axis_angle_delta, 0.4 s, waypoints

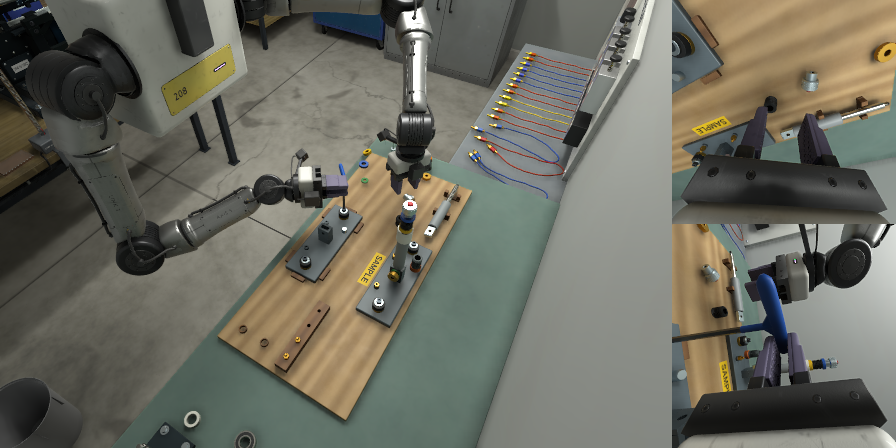R 408 60 180, 81 58 -1, 1 0 100, 13. L 519 194 126, 0 0 -100, 58 81 0, 40. Base. Camera 754 -534 865, -33 54 -77, 86 51 -1

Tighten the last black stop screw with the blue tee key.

right position: -0.8 -0.3 -0.2; rotation: -0.04 0.03 -1.00 13.5; gripper: 0.0
left position: -0.1 0.0 0.0
base: 0.0 0.0 0.0
